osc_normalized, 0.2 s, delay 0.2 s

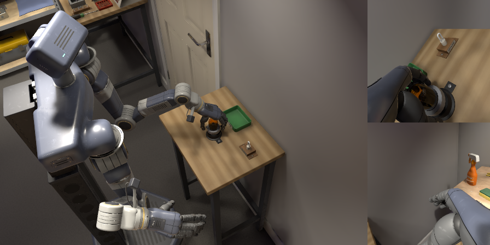R 244 -413 251, 66 33 -68, 56 -81 15, 96, tips 15 -12 123, 21 106 124, 4 106 125, -13 107 122, -28 104 102. L 508 -1 51, 0 1 -100, -93 37 1, 67, tips 15 -6 125, 21 -88 126, 4 -87 126, -13 -88 122, -27 -89 109. Base. Camera 171 -856 1197, 15 63 -76, 93 -35 -10

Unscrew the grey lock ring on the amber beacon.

[0.000, 0.000, 0.000, 0.000, 0.000, 0.000, -1.00, 0.000, 0.000, 0.000, 0.000, 0.000, 0.000, 0.000, 0.000, 0.000, 0.000, 0.000, 0.000, 0.000, 0.000, 0.000, 0.002, -0.002, 0.000, 0.008, -0.006, -0.673, -0.39, 0.000, 0.000, 0.000, 0.000, 0.000, 0.000, 0.000, 0.000, 0.000, 0.000, 0.000, 0.000, 0.000, 0.000, 0.000, 0.000, 0.000, 0.000]
